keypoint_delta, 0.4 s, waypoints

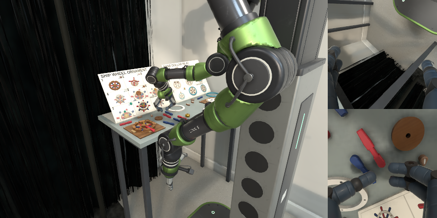R -15 396 1031, -9 99 11, -97 -6 -24, 17, tips 0 -18 129, 12 17 131, -12 17 131. L 36 517 631, 22 72 66, -41 68 -61, 126, tips 0 75 145, 12 -74 147, -12 -74 147. Base. Camera 1225, -1 35 94, 100 4 0

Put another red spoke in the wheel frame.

R499532504497500498506501500t500500500i500500500m500500500 L500500500 B500500500
